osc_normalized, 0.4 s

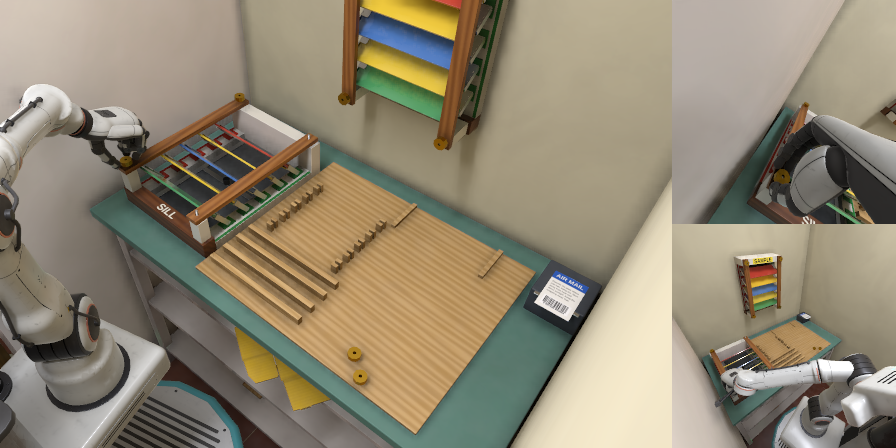R 502 216 149, 11 10 -99, 98 -21 8, 25, tips 22 43 176, 33 85 177, 8 94 179, -14 61 80, -31 59 73. Base. Camera -260 -710 1034, 64 28 -72, 42 -91 2

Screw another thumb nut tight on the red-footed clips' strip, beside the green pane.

[0.000, 0.000, 0.000, 0.000, 0.000, 0.000, 0.45, 0.000, -0.010, 0.000, 0.000, 0.028, 0.003, 0.006, -0.003, -0.003, 0.001, -0.020, 0.071, 0.007, -0.023, 0.053, 0.000, 0.000, 0.000]
